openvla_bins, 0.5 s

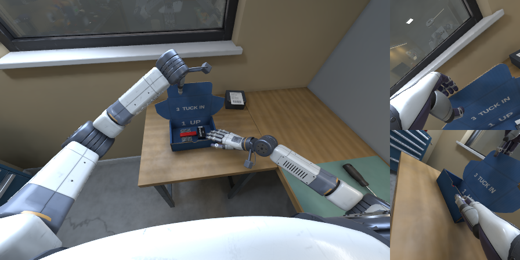R 140 99 710, -22 47 86, -80 -59 11, 30, tips 55 104 75, 26 145 95, 4 153 102, -17 146 97, -40 123 85. L -67 -189 607, -3 41 91, 13 91 -40, 40, tips 15 -20 125, 21 -74 125, 4 -75 125, -13 -75 122, -27 -77 109. Base. Head -7 52. Camera 1502, 0 -62 -79

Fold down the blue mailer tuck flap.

128 128 128 128 129 128 71 128 128 128 128 127 129 128 128 128 128 128 129 129 128 128 128 128 128 128 128 128 60 128 121 128 128 136 128 128 135 127 128 137 128 128 136 128 128 128 128 128 128
